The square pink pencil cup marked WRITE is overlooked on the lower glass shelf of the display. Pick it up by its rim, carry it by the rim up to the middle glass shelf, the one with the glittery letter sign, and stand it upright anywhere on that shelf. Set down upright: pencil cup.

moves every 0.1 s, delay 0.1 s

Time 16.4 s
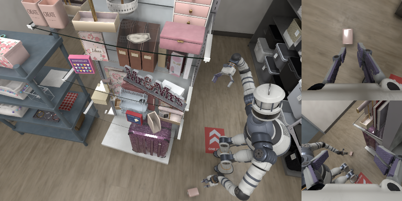C555 R634740453451557434446540574120e706756506 L626925310468595493480500598032e651813280

R500522500e499523501 L499522500e497521501
R500522500e499523501 L499522500e497521501
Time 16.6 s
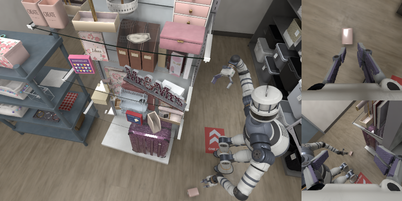C555 R634745453451557434446540574120e705763506 L625930311468594493480500598032e651819280

R500522500e499523501 L499521500e498521500
R500522500e499523501 L500521500500500501500e498521500
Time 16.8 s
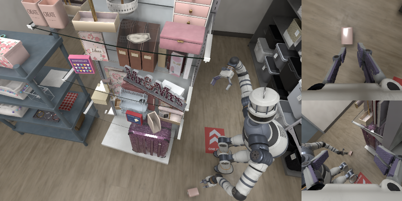C555 R634749453451557434446540574120e705767507 L625935311468594493480500598032e650823280

R500521500e499523501 L500521500e497521500
R500521500e499523501 L500522500e497521500
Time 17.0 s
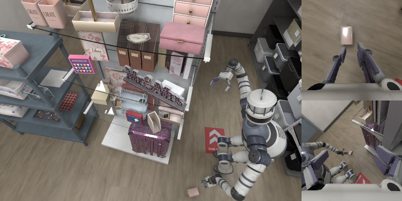C555 R634754453451557434446540574120e705772507 L625939311467594493480500598032e650828280

R500522500e498523501 L499522500e497522500
R500523500e499525501 L499523500e497523501
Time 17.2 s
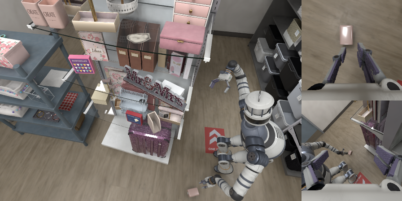C555 R634758453451557434446540574120e705777507 L625943311467594493480500598032e649832280

R500523500e498524501 L499522500e497522500
R500522500e498524501 L500522500e496522500
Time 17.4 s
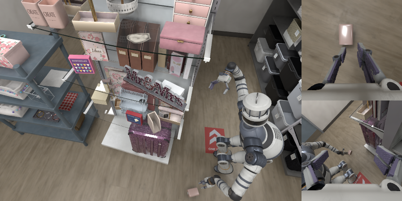C555 R634763453451557434446540574120e704781507 L625948311467594493480500598032e648837280

R500522500e498524501 L499522500e496522500
R500522500e497524501 L499522501e496522500
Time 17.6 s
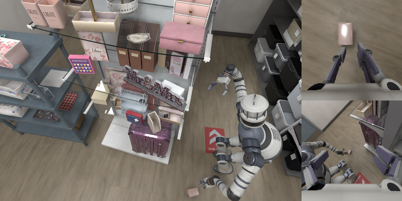C555 R634767453451557434446540574120e704786507 L625952311467594493480500598032e647841280

R500520500e497524501 L500521501e496521499
R500519500500500501500e496523501 L500519500e495520497
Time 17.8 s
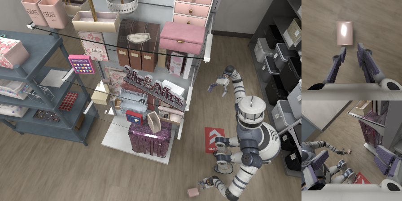C555 R634771453451557434446540574120e703791507 L625957311467594493480500598032e647845280

R501516500e493522501 L499516500e494518495
R501511499e493517501 L498511500e494514495
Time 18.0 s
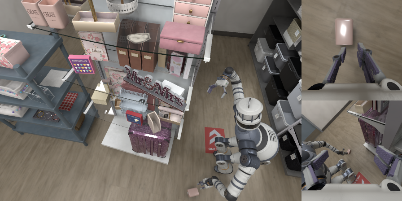C555 R634775453451556434446540574120e702796507 L625960311467594493480500598032e645849279

R501505499 L498506500500500501500e496508498
hold
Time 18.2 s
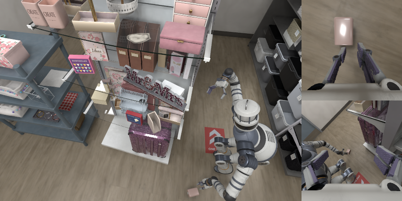C555 R634777453451556434446539574120e701797508 L625962311467594493480500598032e645850279

hold
R500501500 L501501500
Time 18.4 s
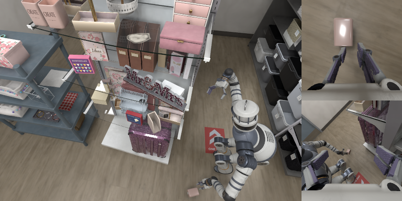C555 R634777453451556434446539574120e701798508 L624962311466594493480500598032e644851279

hold
hold
L502510501
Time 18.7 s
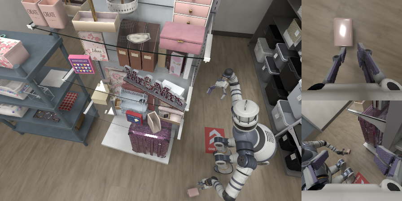C555 R634777453451556434446540574120e701798508 L624962311466594493480500598032e644851279

L504520501
L506530503500501500500
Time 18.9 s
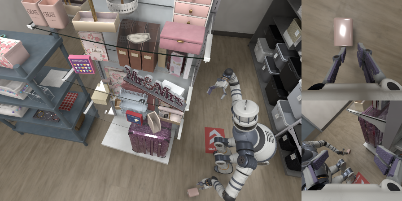C555 R634777453451556434446540574120e701798508 L624965311466594493480500598032e645853281

L506534503
L505536502
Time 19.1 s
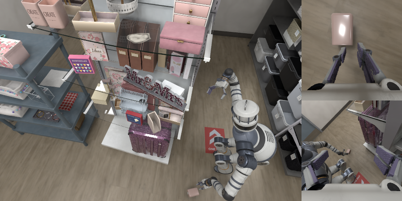C555 R634777453451556434446540574120e701798508 L625971311466594493480500598032e646858286

L500533501
L493527499
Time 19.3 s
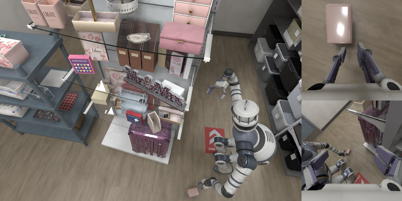C555 R634777453451556434446540574120e701798508 L626978312466594493480500598032e648863292

L487520498
L485514497
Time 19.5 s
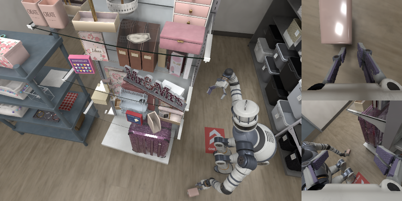C555 R634777453451556434446540574120e701798508 L624983312466594493481500598032e649866297

L487510498
L493505498
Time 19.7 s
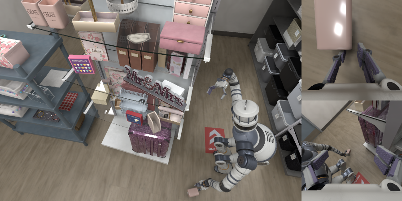C555 R634777453451556434446540574120e701798508 L621986311466594493481500598032e648867300

hold
hold
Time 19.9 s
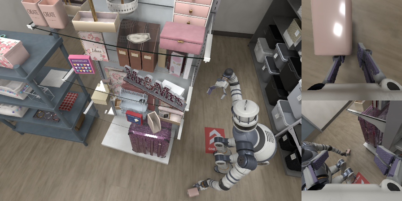C555 R634777453451556434446540574120e701798508 L620987311466594493480500598032e648867301

hold
L500500500500500500468
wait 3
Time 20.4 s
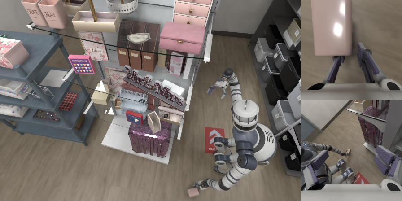C555 R634777453451556434446540574120e701798508 L620987311466594493480500598032e648867301

hold
hold
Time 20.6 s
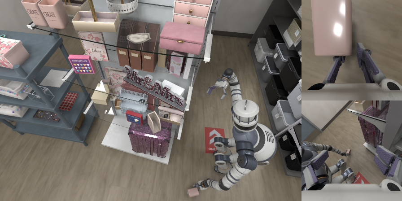C555 R634777453451556434446540574120e701798508 L620987311466594493480500598023e648867301

hold
hold
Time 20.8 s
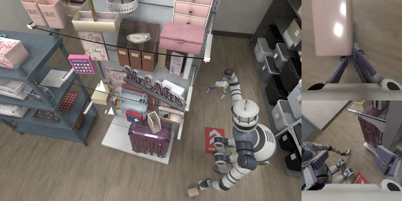C555 R634777453451556434446540574120e701798508 L620987311466594493480500598004e648867301

L500499500
L500491500
L500481500
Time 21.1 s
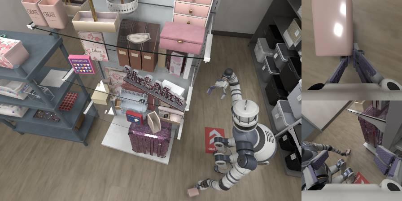C555 R634777453451556434446540574120e701798508 L620987311467594493480500598004e648866299

L499473500
L499470500
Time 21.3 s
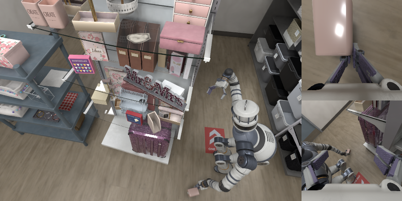C555 R634777453451556433445540574120e701798508 L620982311467594493480500598004e646863293

L500473500
L500479500
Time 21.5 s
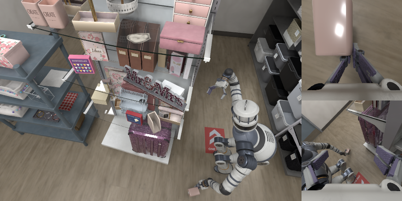C555 R634777453451556433445540574120e701798508 L620976311467594493480500598004e644859288

L499488500
hold
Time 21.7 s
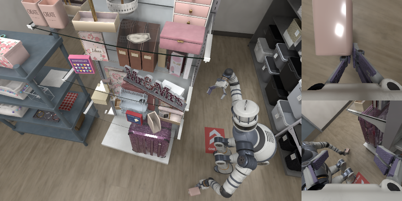C555 R634777453451556433446540574120e701798508 L620972311467594493480500598004e643857286

hold
hold
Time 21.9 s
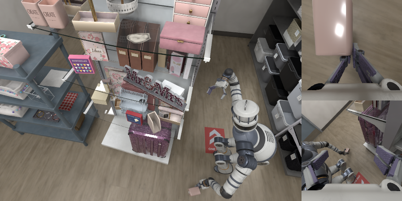C555 R634777453451556434446540574120e701798508 L620972311467594494480500598004e643857286

R500499500 L500498500
R501495500e501496500 L499495500e500495500
R501490500e503490500 L498490500e500490501
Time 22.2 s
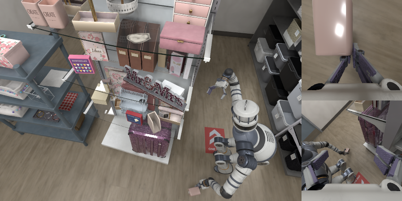C555 R634777453451556434446540574120e701798508 L620972311467594494480500598004e643856286

R501485500500500501500e504484499 L498484500e501484503
R501481500e505479499 L499480500499500501500e502480503
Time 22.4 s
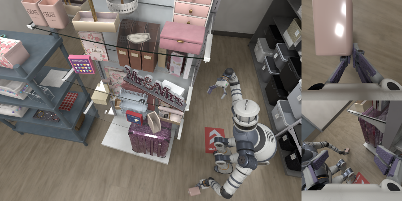C555 R635775453451556433445540574120e701796508 L620970311467594494480500598004e643855286

R501477500e504475499 L499476500e502476502
R501473500e502472499 L500472501e501473499
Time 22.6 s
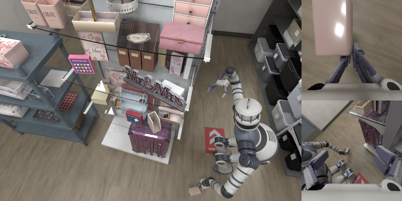C555 R635770453450556433445539574120e702789507 L619965311466594493480500598004e644848286

R500473500e501472499 L500472501e501473498
R500475500e502474499 L499475500500500501500e501475500
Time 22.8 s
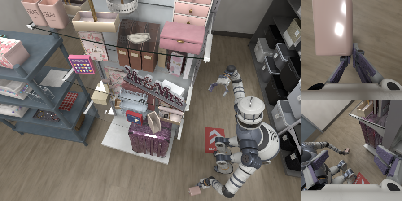C555 R635766453450556433445539574120e703786507 L619961311466594493481500598004e644846286

R500478500e503476499 L499478500e502477501
R500478500e503477499 L500478500e502478501
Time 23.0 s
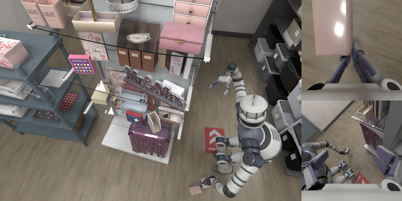C555 R635759453451556433445539574120e703779507 L619955311466594494480499598004e644838286

R500477500e502476499 L500476500e501477500
R500479500e503477499 L500478500e501478501
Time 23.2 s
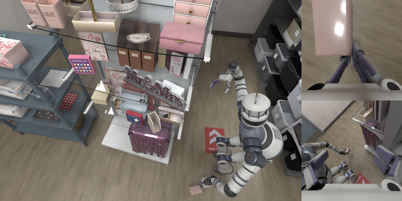C555 R635756453450556433445539574120e703776507 L619951311466594494480499598004e644836286

R500478500e502477499 L499477500e501477500
R500479501e502478499 L500478500e501478500
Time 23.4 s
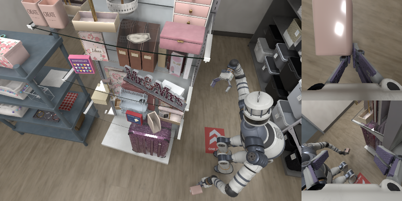C555 R635750453450556433445539574120e704769507 L619946311466594494481499598004e645829287

R500479501e502478499 L499478500e501478500
R500478500e502477499 L500478500e501478500
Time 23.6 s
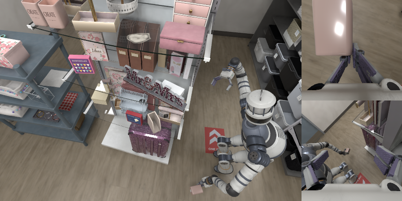C555 R635746453451556433445539574120e704765506 L619941311466594494480499598004e645825286

R500478500e502477499 L500477500e501478500
R500476500e501476499 L500476500e501476499
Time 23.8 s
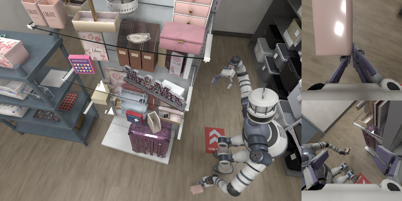C555 R635742453450556433445539574120e704760506 L619937311466594494481499598004e645820286

R500478500e502477499 L499477500e501478500
R501477500e502477499 L499477500e500477500
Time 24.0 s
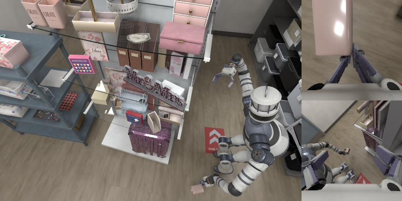C555 R635737453450556433445539574120e705755506 L619932311466594494481499598004e645816286

R501478500500500501500e503477499 L499478500e501478501
R501478500e503477499 L499477501e501477501
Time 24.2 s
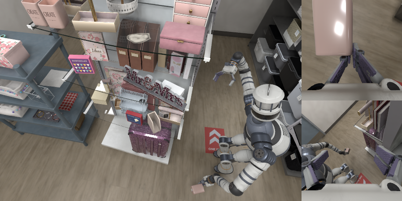C555 R635734453450556433445539574120e705753506 L618929311466594494480499598004e645814286

R500478500e503476499 L499477500e501477502
R500476500e503474499 L499476500e501475501
